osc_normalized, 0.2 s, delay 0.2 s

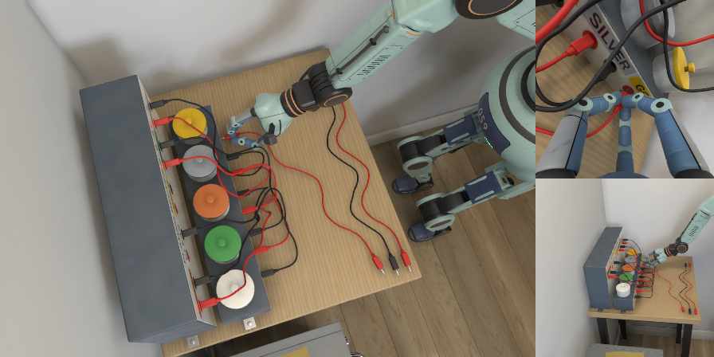R 662 -77 48, 83 -2 -56, 26 -87 41, 4, tips 0 -12 145, 3 2 141, -12 7 146. Camera 668 385 1026, -6 -33 -94, -97 22 -2

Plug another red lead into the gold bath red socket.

[0.013, 0.000, -0.002, 0.000, 0.002, 0.007, 1.00, 0.000, 0.030, -0.020, -0.038, -0.020, -0.025, 0.041, -0.023, -0.033]
